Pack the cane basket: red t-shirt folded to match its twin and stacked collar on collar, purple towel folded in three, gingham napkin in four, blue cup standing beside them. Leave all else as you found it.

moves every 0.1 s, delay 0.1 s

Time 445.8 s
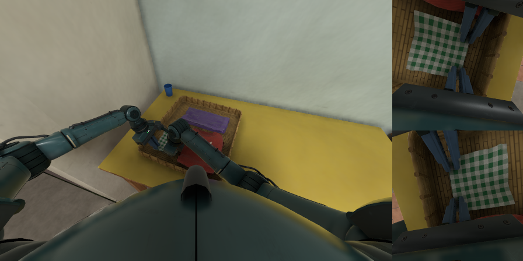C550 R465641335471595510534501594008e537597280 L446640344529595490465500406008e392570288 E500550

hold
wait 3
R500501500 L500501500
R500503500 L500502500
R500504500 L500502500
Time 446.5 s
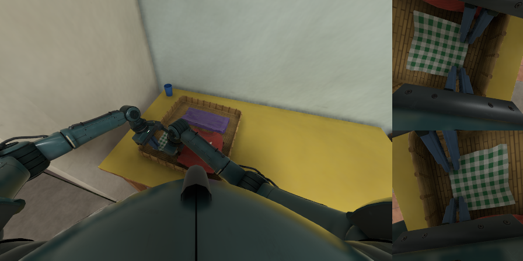C550 R465642335471595510534501594008e537598280 L446640344529595490466500406008e392570288 E500550

R500503500 L500502500
R500503500 L500502500
R500504500
R500504500 L500502500
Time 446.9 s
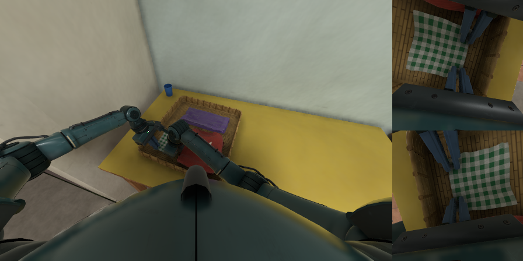C550 R465643335471595510534501594008e537598280 L446640344529595490466500406008e392570288 E500550

L500501500
R501504500 L500501500
hold
hold
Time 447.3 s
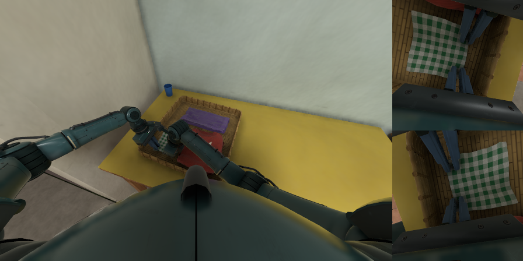C550 R465643335471595510534500594008e537598280 L446641344529595490466500406008e392570288 E500550

hold
hold
R501483500500501499508 L500478500500500500514
R502463499500501499512 L499459501500499500518
R508460499500500500500 L497458504502493499500
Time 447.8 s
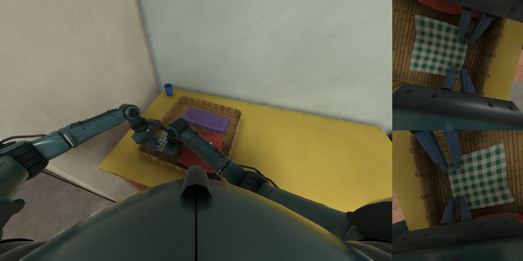C550 R466635335471595511535500594020e537597281 L446632344529595490466501406022e390567287 E500550

R517472497499499500503 L497471506503487497508
R522478498 L496476508504484496500
R522479497500500500503 L495477508504484496505
R521480497 L495476508504484496500
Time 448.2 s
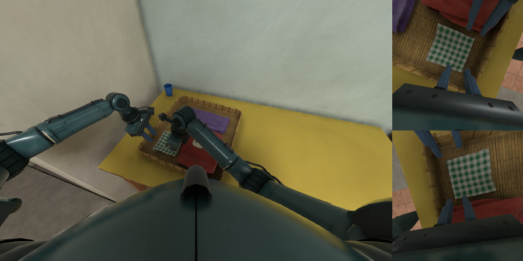C550 R473625334471595510534501594026e541597282 L445622346534594501484506402034e386564285 E500550

R521480497500500499503 L496476509504484496504
R521479497 L495477509504484496500
R522479497499500499504 L495477509504484496505
R522479497 L495476508504484496500
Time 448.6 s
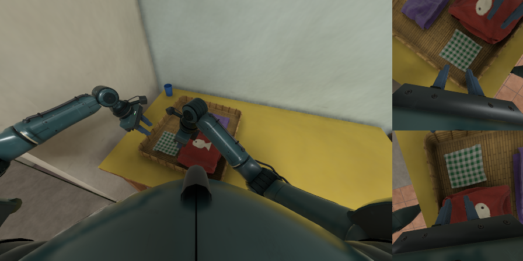C550 R483615333472595510535500594033e548597283 L442610350537591517511514402044e380561279 E500550

R521481498e515497506 L495477508504485496503
R522484498e522495509 L495482508504484496500e491491492
R523488497500500499504e526494509 L495488508504483496503
R523489496e527493508 L495491508505483496500
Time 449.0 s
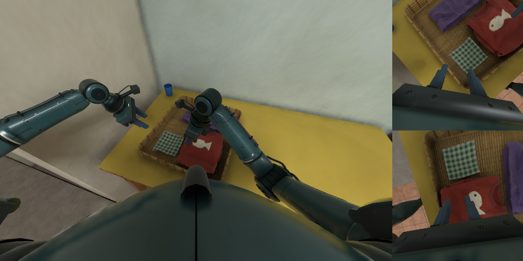C550 R493608332473596510535500594037e557595286 L440602354536588532535518408050e376557276 E500550

R523489497500500499503e528491507 L495491507505483496504
R523490497e528490506 L495491507504483496500
R523490497e528489505 L495491507504483496503
R523490497e528488505 L494491507504483496500
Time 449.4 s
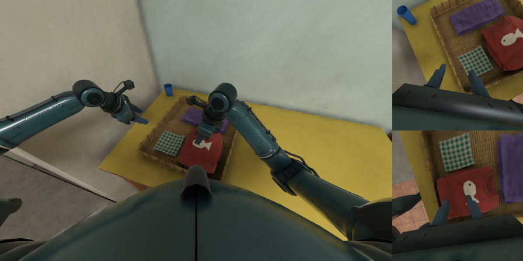C550 R501604330473596510535500594040e566593289 L438599357532584545556521420057e375557274 E500550

R522490497499500500504e528487504 L494490507505483496503
R522490497e528486503 L494490507505483496500
R523489498500500499503e528485502 L494491507504483496503
R524490497e528484501 L494491507504483496500
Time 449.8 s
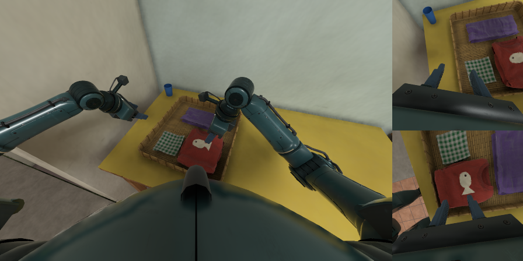C550 R512599329474596510535500594047e581586290 L435594360522578559577523441063e374557272 E500550

R523490497e529483500 L494490507505483496504
R523490497e528482499 L494490506505483496500
R523489497499500500504e527481497 L493491506504483496503
R523489497e527479496 L493491506504483496500
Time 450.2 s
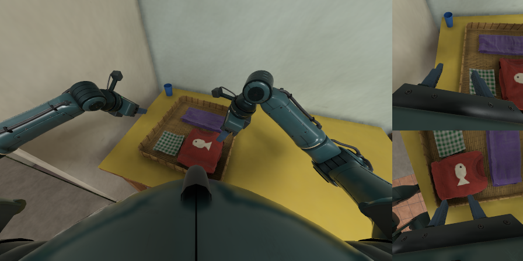C550 R522594328474596510535500594051e593578290 L432590363510572568591522464070e374558272 E500550

R523490497500500499503e527479494 L493490507504482496503
R523490497e526479493 L493491506505483496500
R523490497e525479491 L493491506505483496504
R523490497e521483490 L493491505504483496500
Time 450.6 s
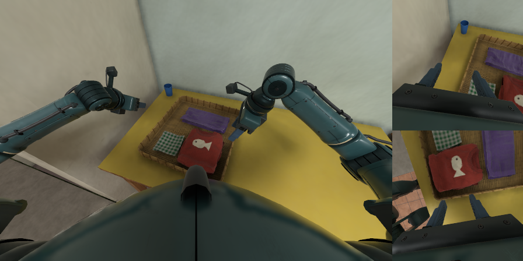C550 R532590327475596510535500594054e604569287 L429586365496567574598518490077e377561275 E500550

R523489497499500500505 L493490506504483496503
R523490497 L492490506505483496500
R523490497 L493490505505483496503
R523490497500500499500 L493491505504483496500
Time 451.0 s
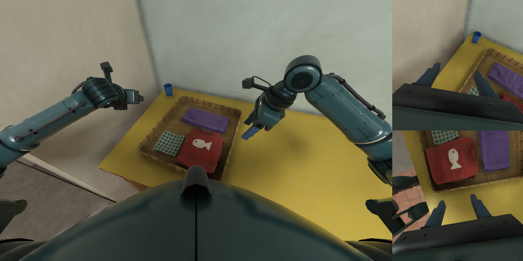C550 R542585325475596509535500594059e612564281 L426582367481563576598512516083e381563279 E500550

R523490497500500499504 L493491505504483496504
R523490498 L492491505504482497500
R523490497500500499503 L493491504505483497503
R523489497 L493491504505483496500
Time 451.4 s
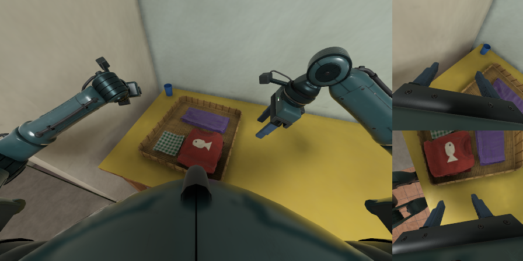C550 R552581324476597509535500594066e617560276 L423578369464559573591505541090e386566285 E500550

R521490497 L493491504504484496500
R513494498 L496495502502490498500
hold
R500500500499500500500 L499500500
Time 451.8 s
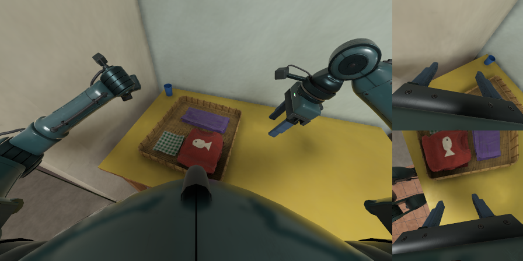C550 R558578323476597509535500594066e620557272 L421575370456558569584500555090e390567288 E500550

L499500500500500500500
hold
hold
B500503494
B499507483
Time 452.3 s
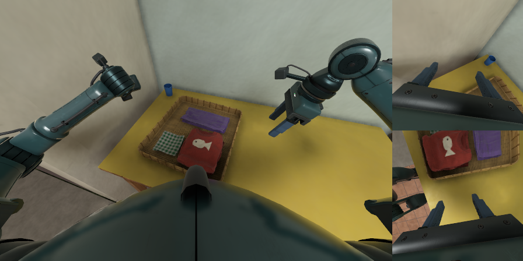C550 R558578323476597508535500594066e620557272 L421575370456558569584500555090e390567288 E500550

B498512471
L500500500 B497517459
B497522449
B497526440
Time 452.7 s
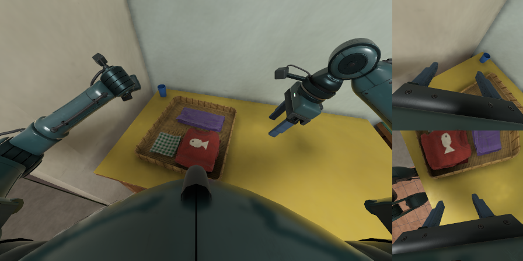C550 R558578323476597508535500594066e620557270 L421575370456558569584500555090e390567290 E500550

B496529433
B496531427
B496533423
B497533421
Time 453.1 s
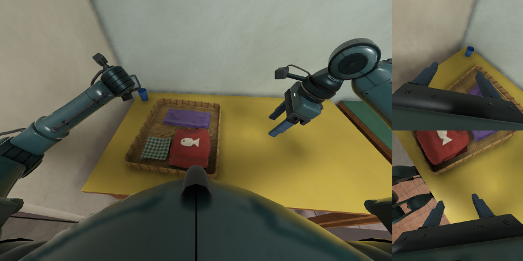C550 R558578323476597509535500594066e620557268 L421575370455558569584500555090e390567291 E500550

B497533422
B497532424
B496531427
B496529433
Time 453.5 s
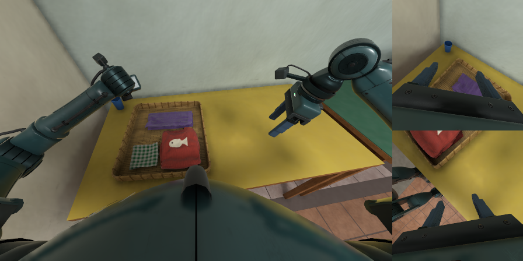C550 R558578323476597509535500594066e620557272 L421575370455558569584500555090e390567288 E500550

B497525441
B498521450
B498517460
B498512472
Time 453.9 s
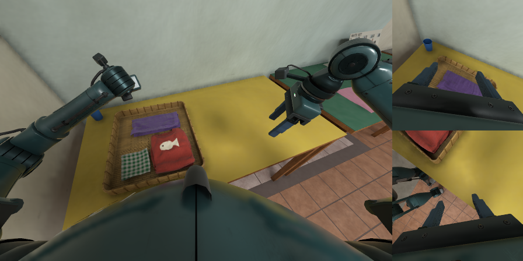C550 R558578323476597509535500594066e620557271 L421575370456558569584500555090e390567289 E500550

B499507483
hold
hold
hold
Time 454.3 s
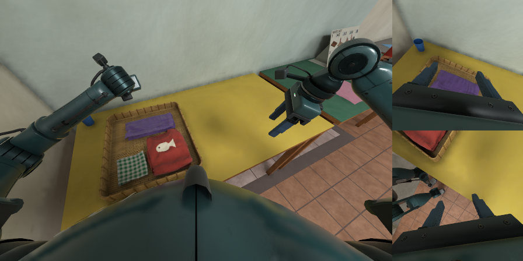C550 R558578323476597509535500594066e620557272 L421575370456558569584500555090e390567288 E500550

hold
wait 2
R500501500 L500501500
R500505500e500505500 L500505500e500505500
R500512500e500513500 L500512500e500513500
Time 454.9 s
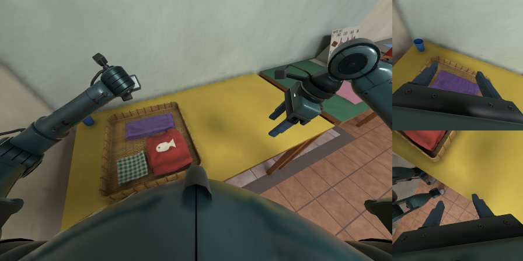C550 R558578323476597509535500594066e620558272 L421576370456558569584500554090e390567288 E500550

R500520500e500519500 L500520500e500519500
R500525500e500522499 L500525500e500522499
R500526500e501522498 L500525500e500523499
R500524500e501522499 L500524500e500523499
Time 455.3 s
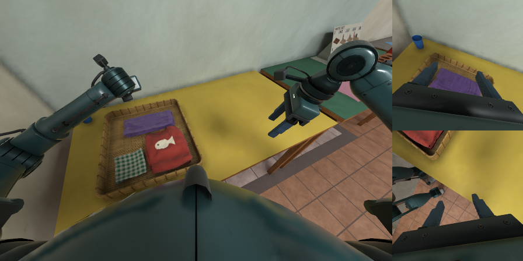C550 R558579323476597508535500594066e620558272 L421577370456558569584500554090e390567288 E500550

R500522500e500522500 L500522500e500522500
R500520500e500522500 L500521500e500521500
R500520500e500521500 L500520500e500520500
R500519500e500520500 L500519500e500520500
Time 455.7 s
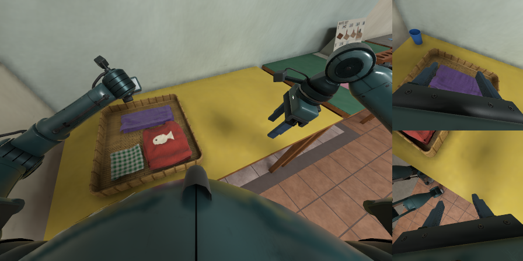C550 R558580323476597509535500594066e620558272 L421577370456558569584500554090e390568287 E500550

R500520500e500520500 L500520500e500520500
R500520500e500520500 L500520500e500520500
R500520500e500520500 L500520500e500520500
R500518500e500519501 L500518500e500519501
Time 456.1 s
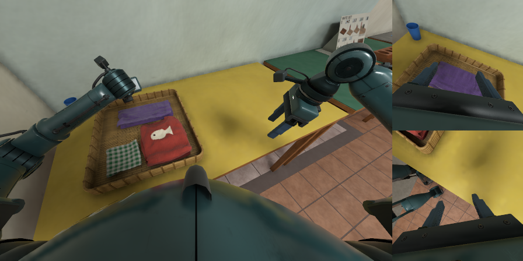C550 R558580323476597508535500594066e620559272 L421577370456558569584500554090e390569287 E500550

R500514500e499519503 L500514500e500518502
R500507500e499512502 L500507500e500511502
R500502500
hold
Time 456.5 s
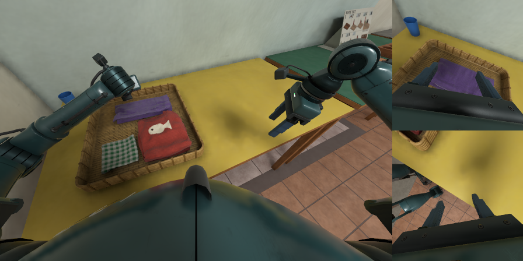C550 R558578323476597508535500594066e620557272 L421575370456558569584500555090e390567288 E500550

hold
hold
L481502500
L462503499
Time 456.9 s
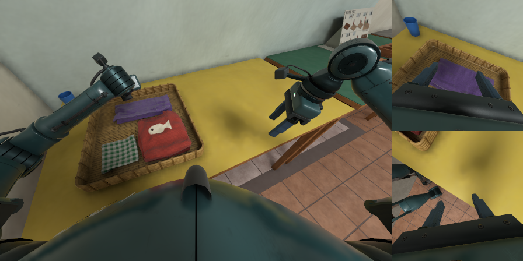C550 R558578323476597508535500594066e620557272 L418576370456558569584500554090e388567286 E500550

L453503498
L455503499
L455503499
L455503499e478485474
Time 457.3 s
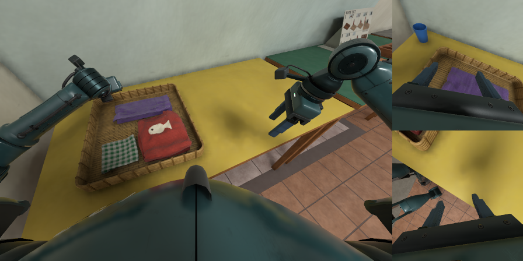C550 R558578323476597508535500594066e620557272 L399577370456558569584500554090e378563275 E500550

L455503499500501501500
L455503499
L455503499
L455504500
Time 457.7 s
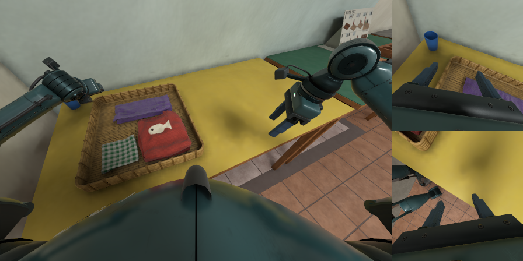C550 R558578323476597508535500594066e620557272 L379578369456557569584500554090e370557265 E500550

L459508504
L462511508
L465513511
L464513511
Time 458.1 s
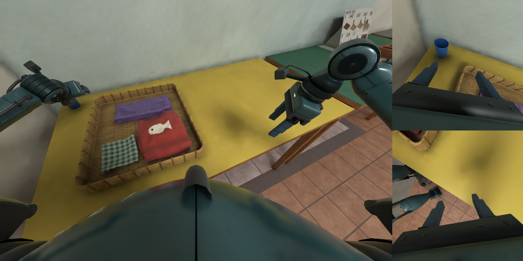C550 R558578323476597508535500594066e620557272 L364581371456557569584500554090e369555261 E500550

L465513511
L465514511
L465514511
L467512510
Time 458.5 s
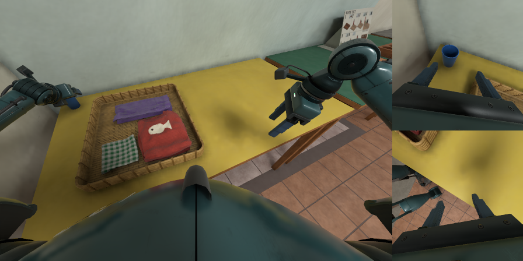C550 R558578323476597508535500594066e620557272 L347588376456557569584500554090e370557263 E500550

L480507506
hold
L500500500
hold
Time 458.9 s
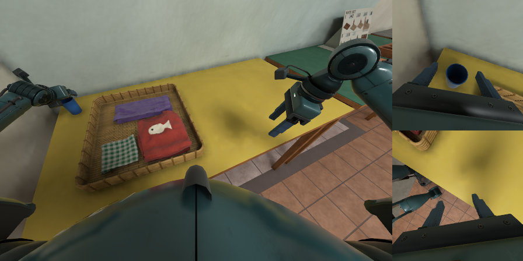C550 R558578323476597508535500594066e620557272 L342589378456557569584500554090e371557265 E500550

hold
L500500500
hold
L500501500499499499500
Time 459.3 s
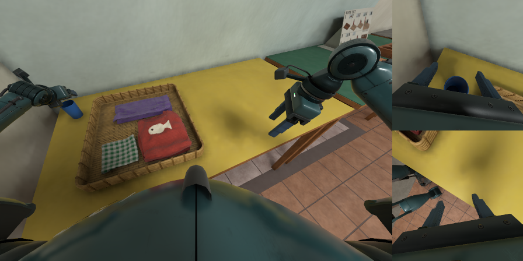C550 R558578323476597508535500594066e620557272 L342590378456557569584500554090e371558265 E500550

L501504498495498497500e501496505
L503507496491497494500
L504508495489496492500
L505510496488495492500
